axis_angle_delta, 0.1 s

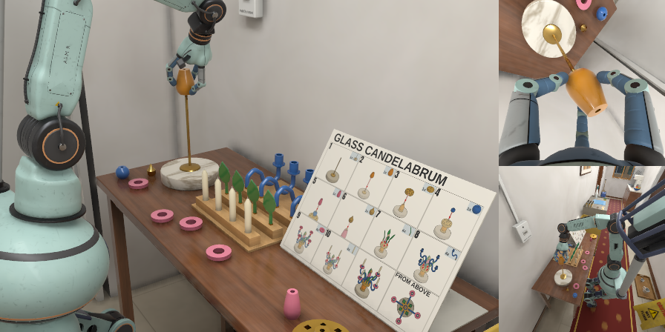R 408 76 296, 3 46 -89, 5 88 46, 50, tips 0 -32 146, 29 17 146, -29 17 147. Base. Camera -538 -1146 669, 65 66 -38, 71 -70 -1

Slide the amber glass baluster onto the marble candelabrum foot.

position: 0.0 0.0 -0.3; gripper: 3.5; thumb: 0.0 0.5 -0.2; index: -0.9 -0.3 -0.3; middle: 1.0 -0.3 -0.3
base: 0.0 0.0 0.0
